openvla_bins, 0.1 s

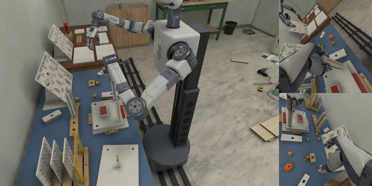R -337 -355 1353, 2 78 63, -44 57 -69, 70, tips 16 4 125, 24 90 126, 6 89 125, -10 40 66, -22 39 60. L -180 -90 1184, -3 77 64, 28 62 -74, 19, tips 14 -31 123, 24 -64 125, 6 -65 125, -10 -43 56, -22 -42 50. Base. Camera 895, -1 -78 -63

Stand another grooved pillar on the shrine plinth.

128 128 128 128 128 128 186 128 128 128 128 128 128 128 128 128 128 128 128 128 128 128 128 129 128 127 127 129 10 128 128 128 128 128 128 128 128 128 128 128 128 128 128 128 128 128 128
